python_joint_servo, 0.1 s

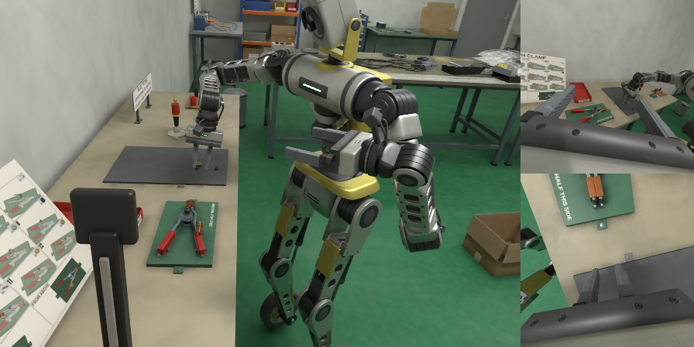R joints 52 67 -68 133 -119 82 4, 345 -228 80, 20 5 -98, 85 -50 14, 28. L joints 3 33 40 129 -63 84 -31, 332 241 346, 41 -91 -7, -91 -41 2, 110. Torso joints 464. Base. Camera 802 756 648, -51 -72 -48, -83 55 6
right.servo_j([0.900, 1.164, -1.184, 2.326, -2.072, 1.438, 0.074])
right.gripper.move(0.028)
left.servo_j([0.060, 0.577, 0.694, 2.258, -1.095, 1.467, -0.533])
left.gripper.move(0.110)
torso.move(0.464)
base.move(0.000, 0.000, 0.000)

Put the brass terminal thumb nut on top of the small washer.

right.servo_j([0.836, 1.363, -1.192, 2.389, -2.099, 1.362, 0.005])
